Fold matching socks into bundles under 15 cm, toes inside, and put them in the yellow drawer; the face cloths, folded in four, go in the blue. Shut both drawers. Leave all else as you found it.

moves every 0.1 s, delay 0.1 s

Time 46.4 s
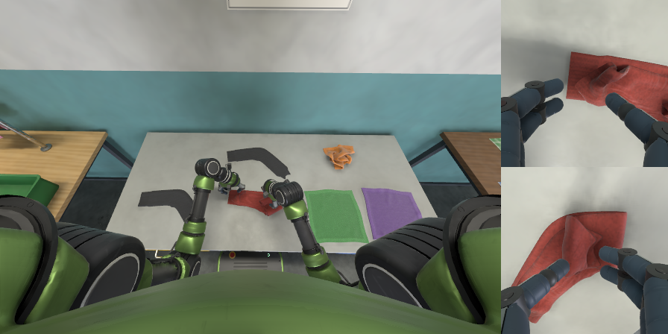C560 R521690315500600500559500419032t500475646i512524646m488524647e562649222 L475688325500600500600500500045t500531645i512470647m488470647e443652243 E500560

R524490504m500506500 L500502499
R531488505 L500503498m500498500
R536487507 L500504498
R538487507 L500504497500499500500
R539489508 L500504497
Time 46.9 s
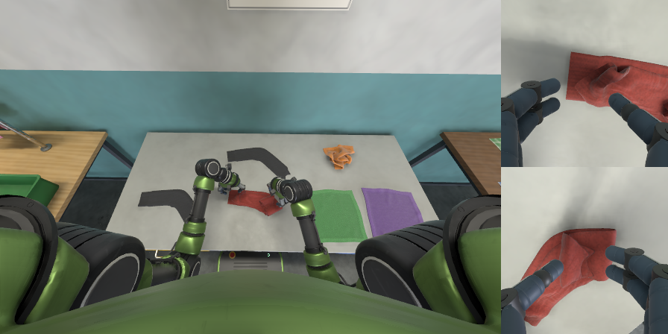C560 R529686317500600500559500419045t500468646i512530646m488530647e559649221 L475689325500600500600500500052t500535645i512466647m488466647e443652242 E500560

R539490508500498500500 L500504497
R539492509500496500500 L500504498
R539494509500494499500 L500504498
R539495510500493499500 L500504498
R539495510500492499500 L500504498
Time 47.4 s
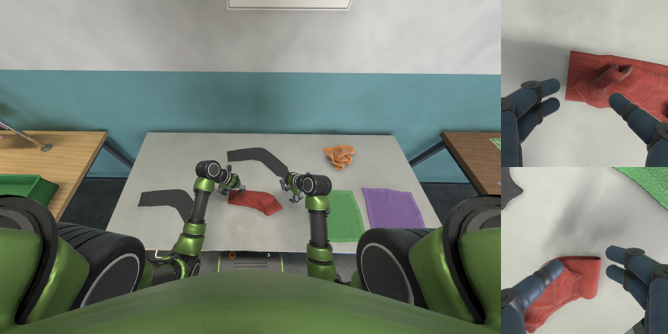C560 R545683321499600500562500422046t500468646i512531646m488531647e552650225 L475691325500600500600500501052t500535645i512466647m488466647e443652241 E500560

R539496511500491500500 L500504498
R540496511500491500500 L500504497
R540497512500491500500 L500504497
R539497512500491499500 L500504497
R538497512500492499500 L500503498
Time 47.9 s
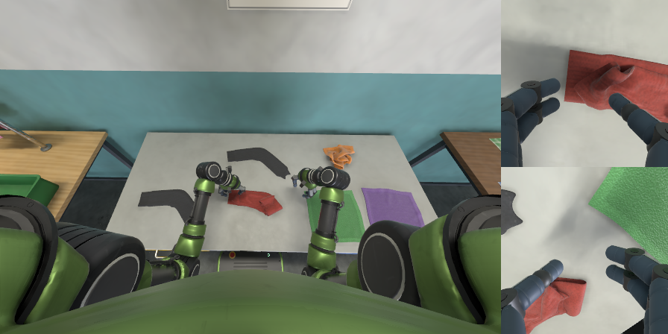C560 R560682326499600500571501429046t500468646i512531646m488531647e551652236 L475693324500600500600500501052t500535645i512466647m488466647e443652240 E500560

R536498511500492499500 L500503498
R531498510500494500500 L500503499
R525499508500495500500
R516499505 L500501499
hold
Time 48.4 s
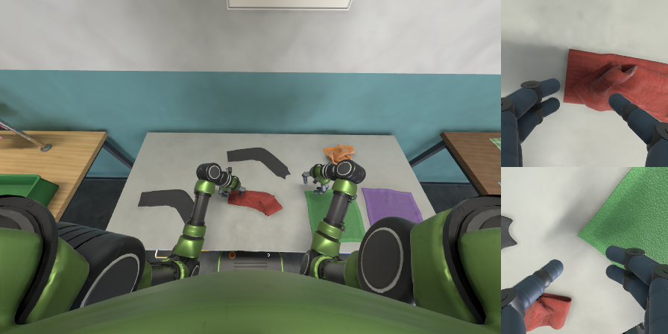C560 R572681330499600500577500436046t500468646i512531646m488531647e553652243 L475694324500600500600500501052t500535645i512466647m488466647e442652240 E500560

hold
hold
hold
L503502499500501500500
L506505498500502500500
L509508498500504500500
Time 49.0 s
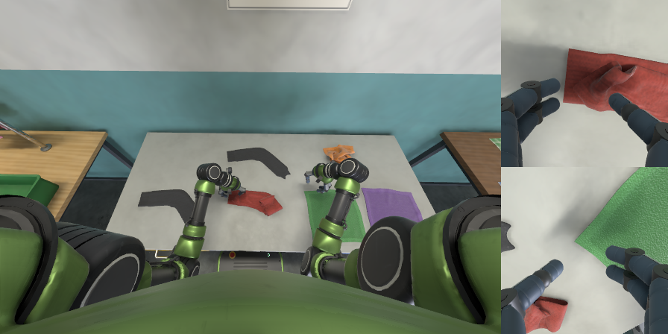C560 R574681331500600500578500437046t500468646i512531646m488531647e554652245 L475695324500600500600500500052t500535645i512466647m488466647e442652240 E500560

L509511498500505500500
L508513498500505500500
L507514498500505500500
L504515499
L502514499
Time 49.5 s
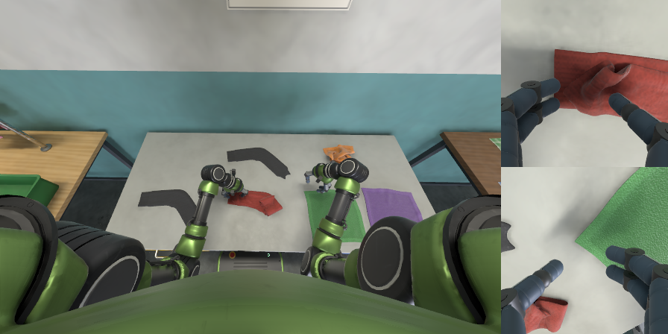C560 R574681331500600500578500437046t500468646i512531646m488531647e554652245 L478699323500600500600500495052t500535645i512466647m488466647e442652240 E500560

L501513499
L500511499
hold
L500504499
hold
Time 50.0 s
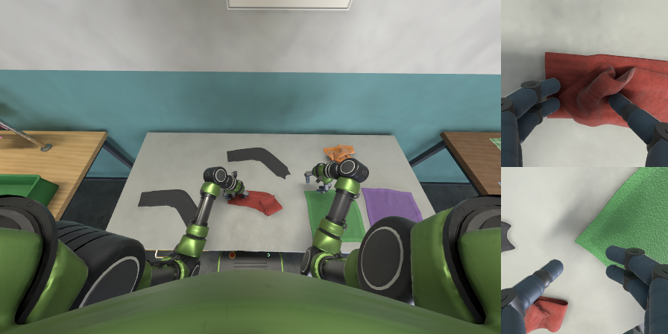C560 R574681331500600500577500437046t500468646i512531646m488531647e554652245 L479704323500600500600500493052t500535645i512466647m488466647e442652241 E500560

hold
Lt500501500
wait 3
L501500499t500496500i500504500m500504500
L502501499t500495500i500505500m500505500
L503502499
L504502499t500495500i500505500m500505500
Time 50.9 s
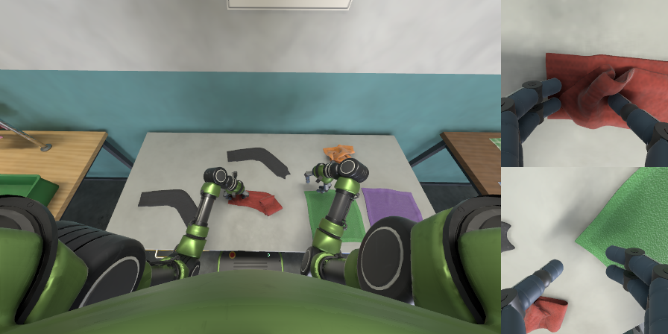C560 R574681331500600500577500437046t500468646i512531646m488531647e554652245 L480704323500600500600500493046t500533645i512469647m488469647e442652241 E500560

L504502499t500495500i500505500m500505500
L504502499t500495500i500505500m500505500
L503502499t500495500i500505500m500505500
L503502499t500496500i500505500m500505500
L503502499t500496500i500505500m500505500
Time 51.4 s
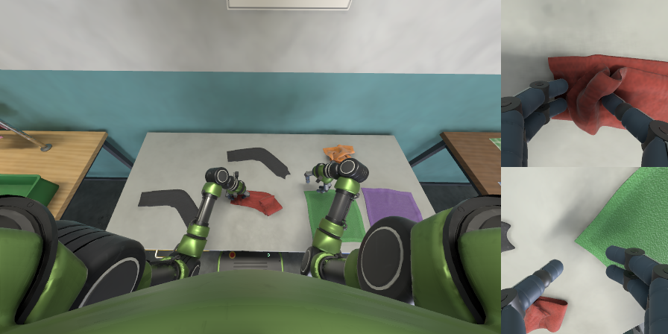C560 R574681331500600500577500437046t500468646i512531646m488531647e554652245 L481704323500600500600500493034t500526645i512475647m488475647e442652241 E500560

L504502499t500496500i500505500m500505500
L504502499t500496500i500505500m500505500
L504502499t500496500i500505500m500505500
L503502499t500496501i500505500m500505500
L503502499t500497501i500505500m500505500
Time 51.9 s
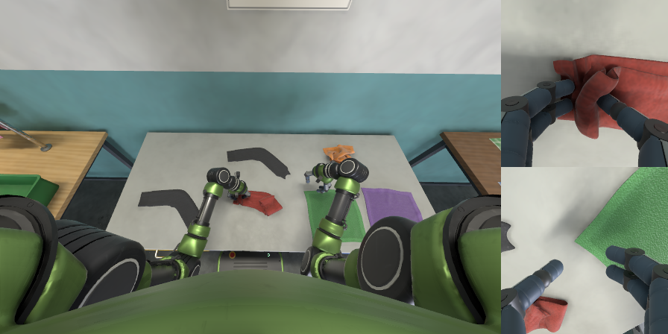C560 R574681331500600500577500437046t500468646i512531646m488531647e554652245 L483704323500600500600500493023t500521645i512481647m488481647e442652241 E500560

L503502498t500497501i500505500m500505500
L504502498t500496500i500505500m500505500
L504502499t500496500i500505500m500505500
L503502499t500496500i500505500m500505500
L502502499t500496501i500505500m500506500
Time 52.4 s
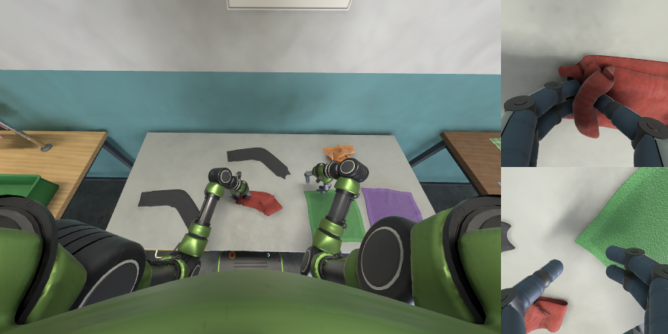C560 R574681331500600500577500437046t500468646i512531646m488531647e554652245 L484704323500600500600500493011t500515645i512488647m488487647e442652242 E500560

Li500506500m500506500
Lt500496500i500506499m500506499
Lt500501500i500507499m500507499
Li500508499m500508499
Li500503499
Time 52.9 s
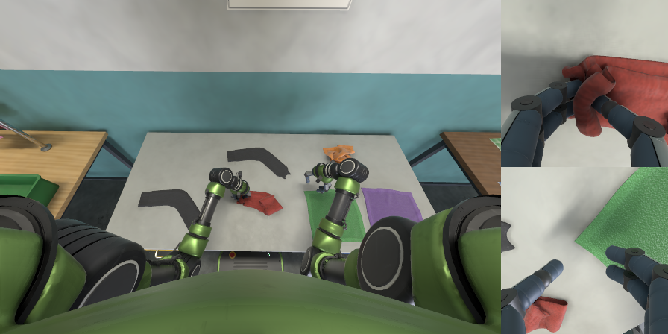C560 R574681331500600500577500437046t500468646i512531646m488531647e554652245 L485704323500600500600500493005t500513646i512491648m488492648e443652242 E500560

Lt500498499i500504498m500504498
Lt500485494i500512494m500512494
Lt500473486i500522488m500521488
Lt500466479i500528483m500527483
Li500527484
hold
Lt500470481
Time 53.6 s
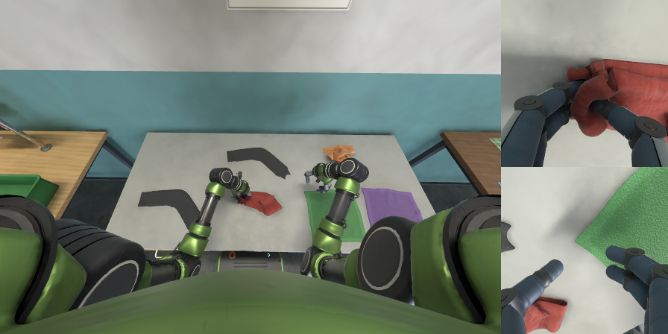C560 R574681331500600500577500437046t500468646i512531646m488531647e554652245 L485704323500600500600500493000t500511644i512495646m488495647e442652242 E500560

Lt500470482
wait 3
L500496498
L501491498500501500500
L504484497500502500500
L506478496500503500500
L508474496500504500500m500526485
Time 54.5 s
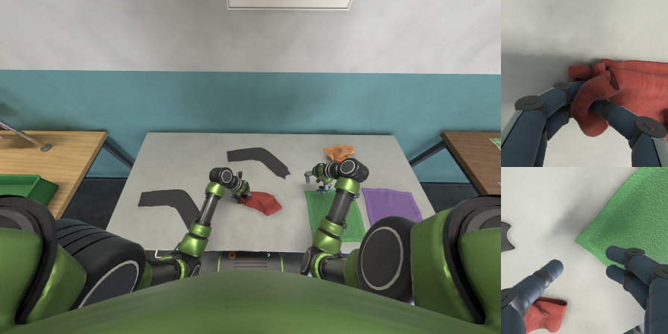C560 R574681331500600500577500437046t500468646i512531646m488531647e554652245 L486702322500600500600500492000t500511644i512496646m488495646e443652242 E500560

L509473495500505500500
L510474494500507500500
L512474492500509500500
L514476491500511500500
L516477490500511500500
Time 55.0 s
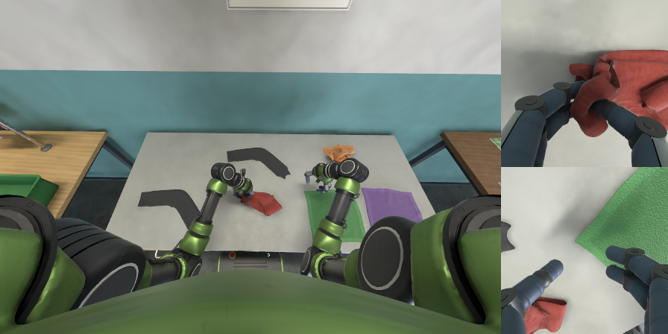C560 R574681331500600500577500437046t500468646i512531646m488531647e554652245 L490692321499600500599501484000t500511644i512496646m488495646e443652244 E500560

L517480489500512500500
L518482489500512500500
L519484488500513500500
L520486488500513500500
L521487487499513499500
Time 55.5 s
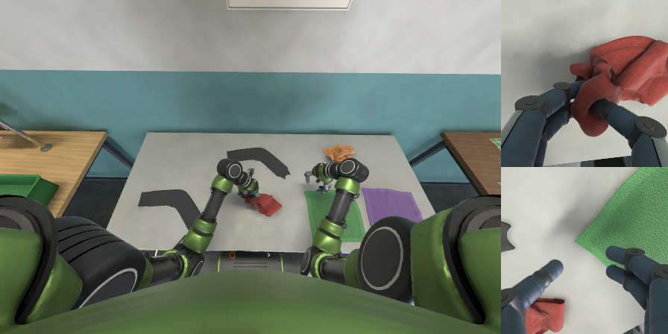C560 R574681331500600500577500437046t500468646i512531646m488531647e554652245 L496685317499600500595501470000t500511644i512496646m488495646e445652247 E500560

L522488486499513499500
L522490486500513499500
L522492486500512500500
L519495488500511500500
L516496490500509500500
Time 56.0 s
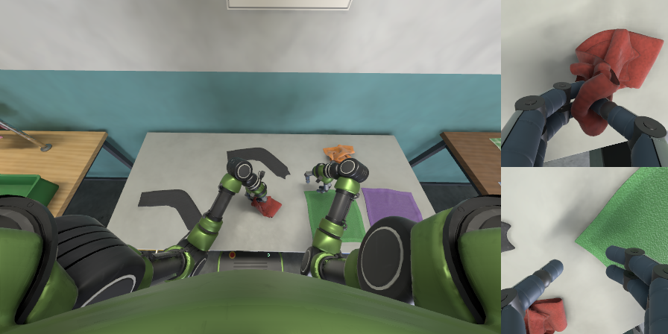C560 R574681331500600500577500437046t500468646i512531646m488531647e554652245 L504681312500600500589500454000t500510643i512496646m488495646e447652250 E500560

L510498493
L505499495
hold
hold
hold
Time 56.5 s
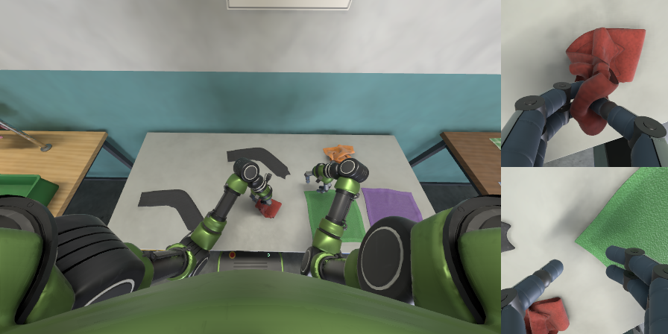C560 R574681331500600500577500437046t500468646i512531646m488531647e554652245 L508680310499600500585501447000t500510643i512496646m488495646e448651251 E500560

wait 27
L504500498500501500500
L509501497
L515502496500502500500
L519504495500503500500
L521505495
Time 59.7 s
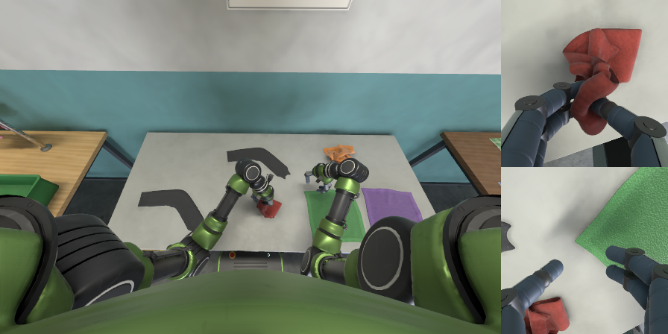C560 R574681331500600500577500437046t500468646i512531646m488531647e554652245 L510681310499600500585501447000t500510643i512496646m488495646e449651252 E500560

L522507495500503499500
L522508495500503499500
L521509494500503499500
L521510494500503500500
L521511495500503500500
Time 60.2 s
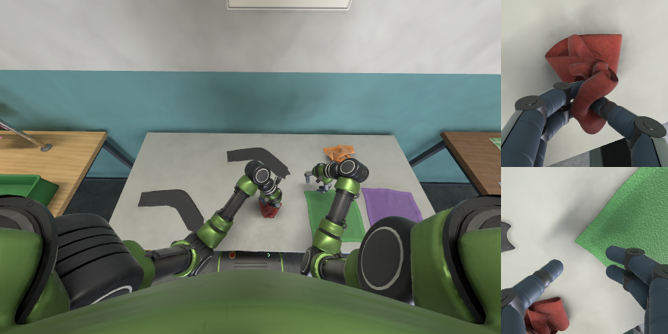C560 R574681331500600500577500437046t500468646i512531646m488531647e554652245 L520684308500600500582500443000t500510643i512496646m488495646e452651254 E500560

L520513495
L518515496500502499500
L516517496500502499500
L513517497
L511518497
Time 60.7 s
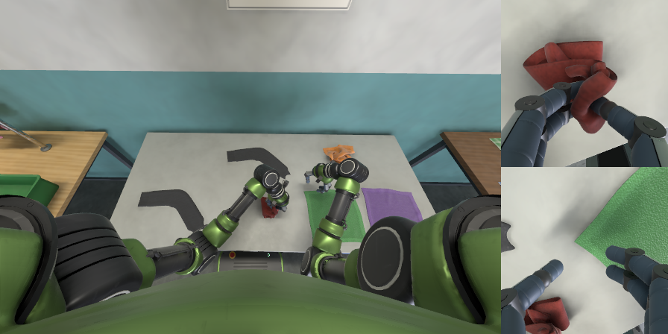C560 R574681331500600500577500437046t500468646i512531646m488531647e554652245 L527689306500600500580500441000t500510643i512496646m488495646e455650256 E500560

L509518498
L506517498
L504515498
hold
L500505499
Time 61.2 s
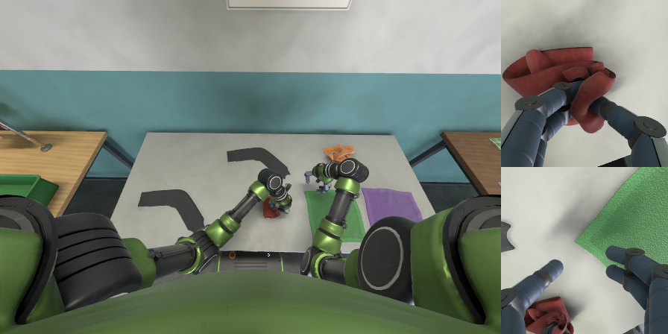C560 R574681331500600500577500437046t500468646i512531646m488531647e554652245 L530696306500600500580500440000t500510643i512496646m488495646e456650256 E500560

hold
hold
hold
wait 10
L501498501500499500500
L503496503500497500500
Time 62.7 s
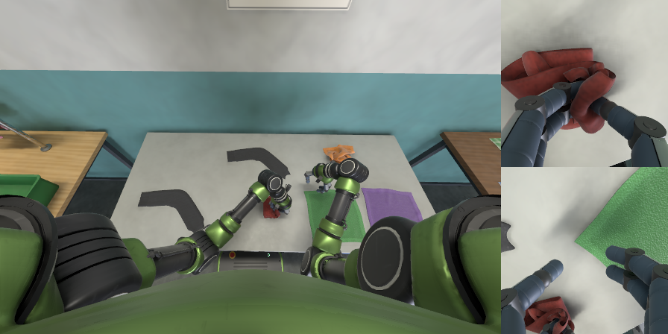C560 R574681331500600500577500437046t500468646i512531646m488531647e554652245 L530697306500600500580500440000t500510643i512496646m488495646e456650256 E500560

L505494506500495500500
L506494508500493500500
L504495510501492500500
L502497512501491500500
L500499512501491500500
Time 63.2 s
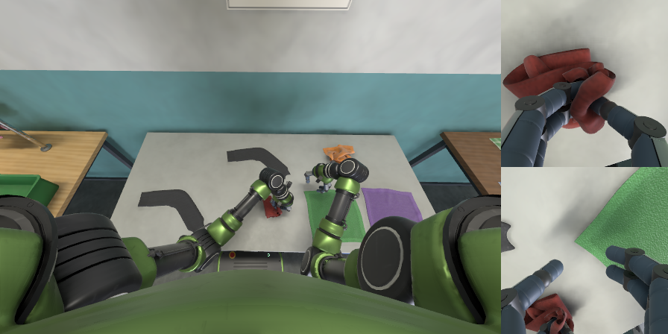C560 R574681331500600500577500437046t500468646i512531646m488531647e554652245 L532695309500600500584500446000t500510643i512496646m488495646e457650257 E500560

L498500511500491500500
L496502509500493500500
L494504506500495500500
L492506504
L491507502500498500500
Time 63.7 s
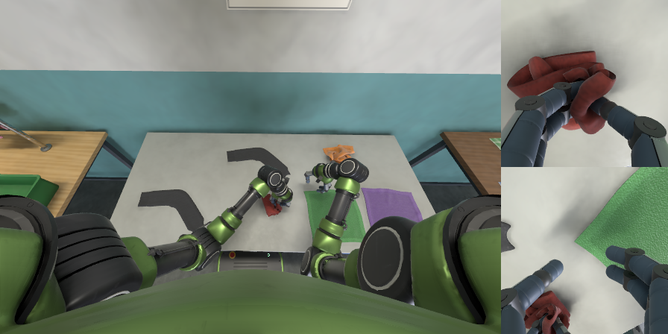C560 R574681331500600500577500437046t500468646i512531646m488531647e554652245 L531696313500600500589500455000t500510643i512496646m488495646e457650258 E500560

hold
hold
hold
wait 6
L499496500500499500500
L498491500
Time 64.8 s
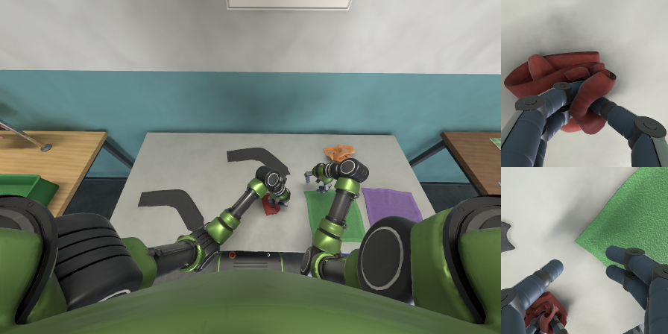C560 R574681331500600500577500437046t500468646i512531646m488531647e554652245 L529698313499600500590500456000t500510643i512496646m488495646e456650258 E500560

L498487502500498500500
L497485503501497500500
L495487505500496500500
L493489506500495500500
L490492509500495500500
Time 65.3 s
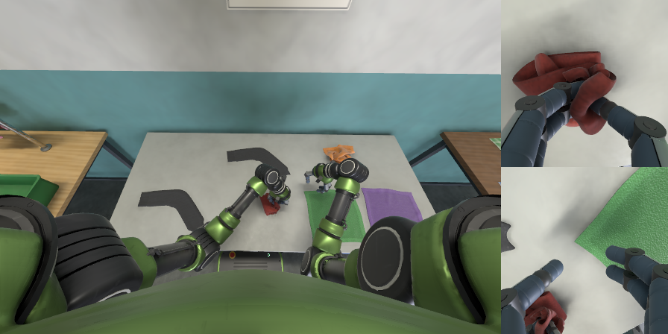C560 R574681331500600500577500437046t500468646i512531646m488531647e554652245 L529694314499600500591501459000t500510643i512496646m488495646e456650258 E500560

L487494510500495500500
L485496511500495500500
L486499510500495500500
L487503508501495500500
L489506506501496500500
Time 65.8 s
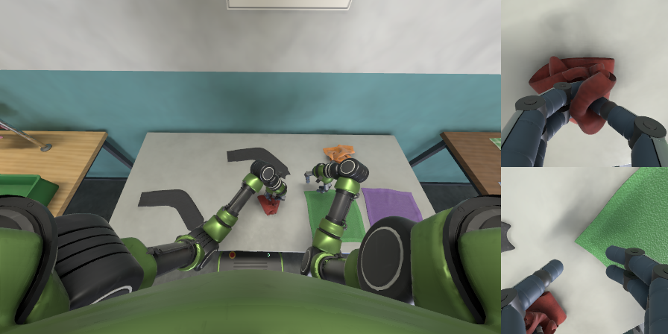C560 R574681331500600500577500437046t500468646i512531646m488531647e554652245 L524692318499600500594500465000t500510643i512496646m488495646e455650258 E500560

L491508504501497500500
L493509503500497500500
L495507502
hold
hold
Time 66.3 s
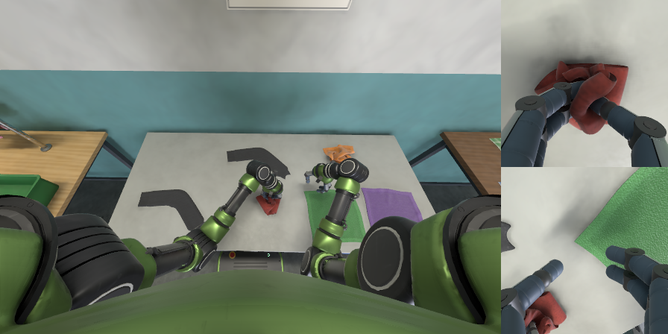C560 R574681331500600500577500437046t500468646i512531646m488531647e554652245 L521694320499600500595501469000t500510643i512496646m488495646e454650257 E500560

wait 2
L499500500t500474485i500520488m500522487
L498499501t500492495i500502496m500504495
L498499502t500513501i500481500m500482500
L498499503t500521502i500474501m500475500
L498500502t500525503i500473501m500474501
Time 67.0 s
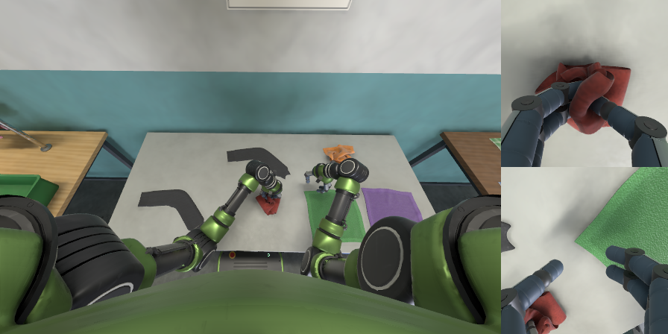C560 R574681331500600500577500437046t500468646i512531646m488531647e554652245 L521695321499600500595501469002t500511643i512492645m488492645e454650258 E500560

L498500501t500515502i500484501m500484501
L498500500t500505500i500495500m500494500
L498499500m500499500
L498499500m500501500
L497499500t500499500
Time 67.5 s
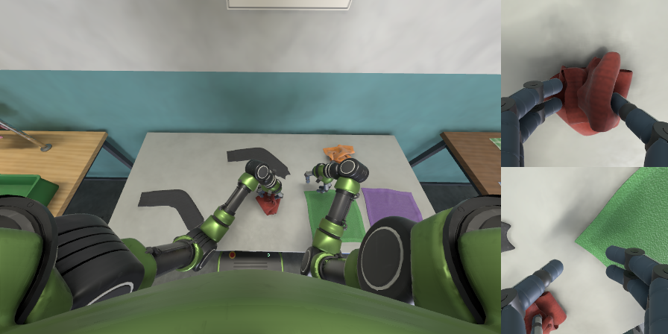C560 R574681331500600500577500437046t500468646i512531646m488531647e554652245 L520695322499600500595501469047t500532645i512469647m488468647e454650258 E500560

hold
hold
L498500499
L498499499
L498496499
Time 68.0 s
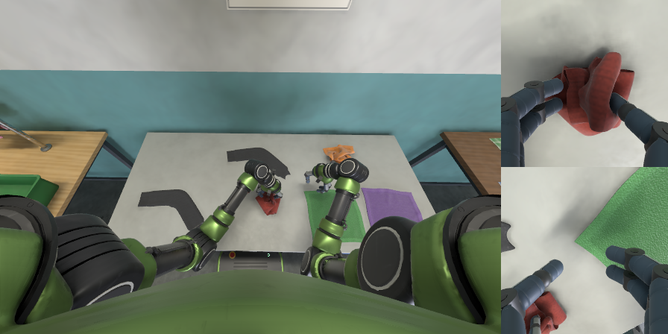C560 R574681331500600500577500437046t500468646i512531646m488531647e554652245 L520695322499600500595501469045t500532645i512469647m488469647e453650258 E500560

L498491500
L498485501
L498480503
L497476505
L496473507
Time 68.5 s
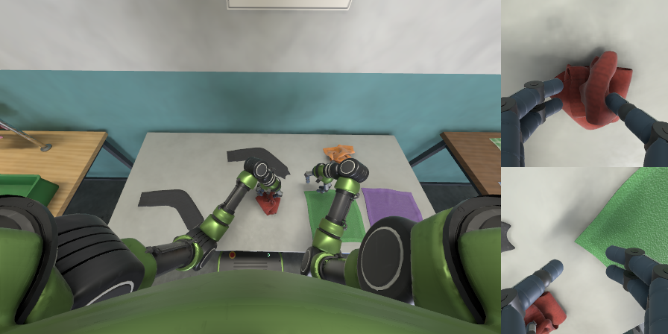C560 R574681331500600500577500437046t500468646i512531646m488531647e554652245 L519691323499600500595501470045t500532645i512469647m488469647e454650258 E500560

L494473509
L494473510
L493477511
L493480510
L495487507
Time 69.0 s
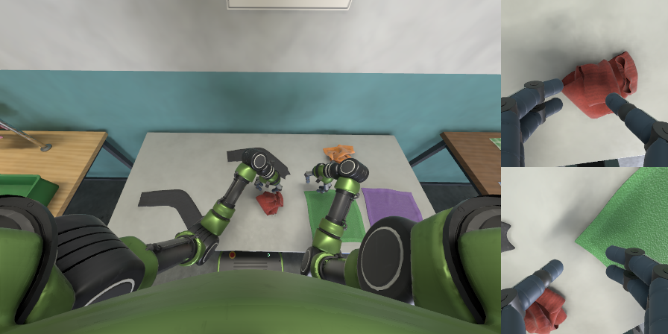C560 R574681331500600500577500437046t500468646i512531646m488531647e554652245 L517681326500600500595500470045t500532645i512469647m488469647e455649262 E500560

hold
hold
hold
hold
R498499499500497500500t500505500i500496500m500496500 L493499505500499500500
R496499499500494500500t500506500i500495500m500495500 L487499512500497500500
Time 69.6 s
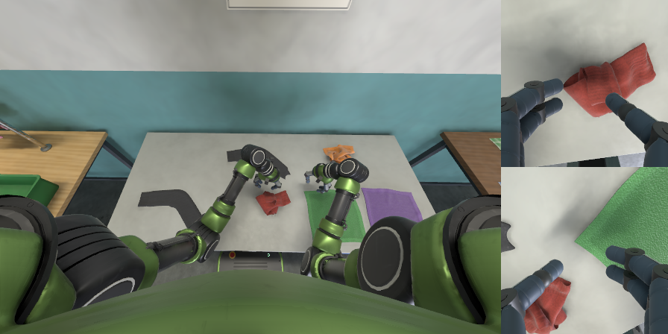C560 R574681331500600500577500437046t500468646i512531646m488531647e554652245 L516679328499600500595501469045t500532645i512469647m488469647e456649264 E500560

R493500498500490500500m500495500 L479499521500494500500
R491500498500488500500t500501500i500499500m500499500 L474499527500493500500
R489501497500486500500t500507498i500496499m500495499 L470499531500492500500
R488502497500485500500t500501500i500498500m500498500 L469498532501491500500
R487503497500485500500t500505498i500497499m500496499 L469498533501491500500
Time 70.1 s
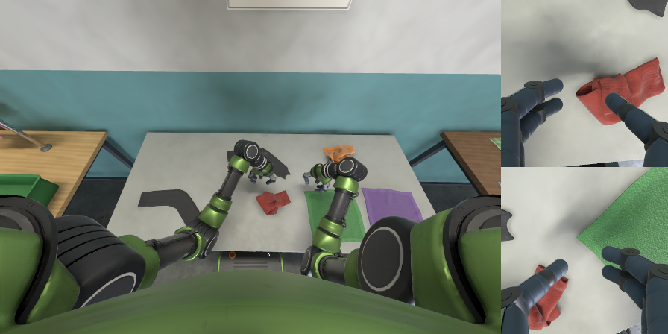C560 R572681330500600500584500446035t500474646i512526646m488526647e554652246 L509679335499600499597500476045t500532645i512469647m488469647e455648266 E500560

R486503497500485500500t500498501i500499501m500500501 L470499533501491500500
R486503497501485500500 L471499534500491500500
R486504496500485500500t500498501 L472499535500491500500
R485505496500485500500 L473499535500491500500
R484505496500485500500 L474500535501492500500
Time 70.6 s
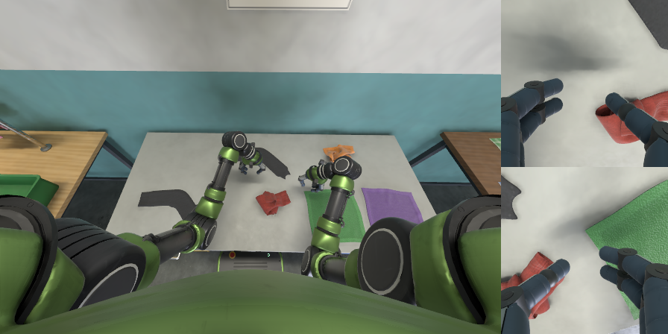C560 R567683329500600500593500464032t500475646i512524647m488524647e554652246 L498678348500600500599500488045t500532645i512469647m488469647e453647273 E500560

R484505496500485500500 L474501535501492500500
R483506495500485500500 L475503536501492500500
R482507495500485500500 L475504536500492500500
R481508495500485500500 L476506537500493500500
R480510495500485500500 L477508536500493500500
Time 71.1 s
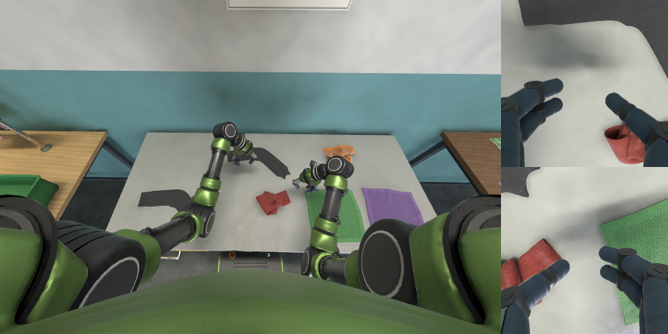C560 R561685328500600500599500483032t500475646i512524647m488524647e554652245 L488679362500600500600500499045t500532645i512469647m488469647e452643281 E500560

R479511495500485500500 L477510537501493500500
R478513494500485500500 L478512537501493500500
R478513494500485500500 L478513537501493501500
R478514494500486500500 L480513536501493501500
R479514494500487501500 L481513534501493500500
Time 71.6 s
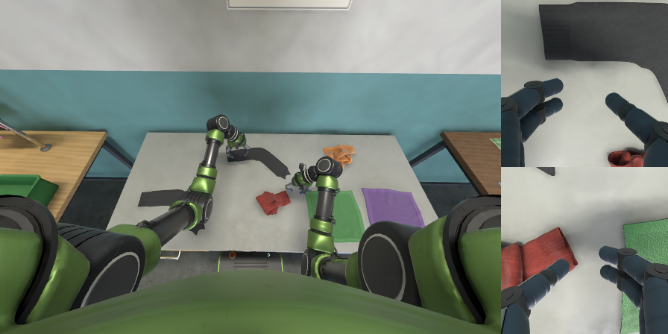C560 R552690326500600500600500505032t500475646i512524647m488524647e553652244 L479684378500600500600500509045t500532645i512469647m488469647e449637293 E500560

R481512495500489501500 L485511530501494500500
R484510495500491501500 L487509524500495500500
R489506497500493500500 L492506515
hold
hold
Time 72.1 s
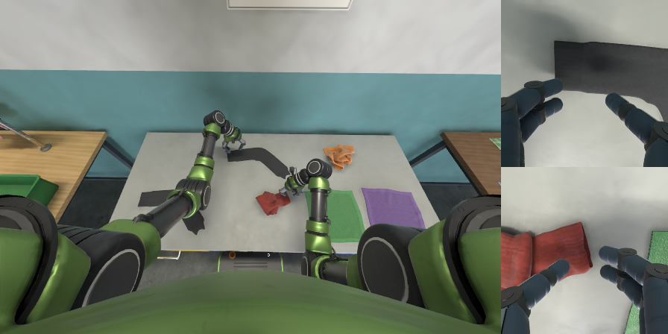C560 R546694324500600500598500518032t500475646i512524647m488524647e553652243 L474688388500600499599500515045t500532645i512469647m488469647e448633299 E500560

R499500499
L500499500501500500500
hold
R500500499 L500499499
R500502499
R500505499
R499510500
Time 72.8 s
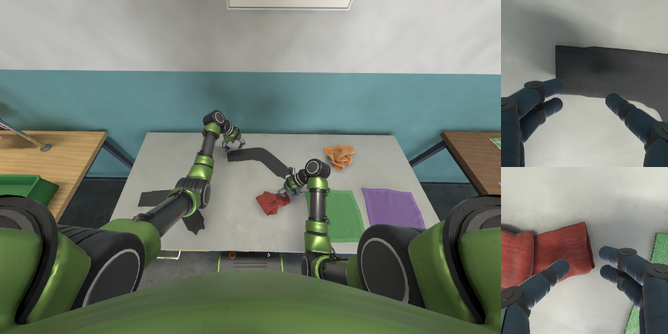C560 R546695324500600500598500520032t500475646i512524647m488524647e553652243 L473688389500600500599500516045t500532645i512469647m488469647e448633300 E500560

R499513500
R499515500
R499515500501499500500
R499515500
R499514500
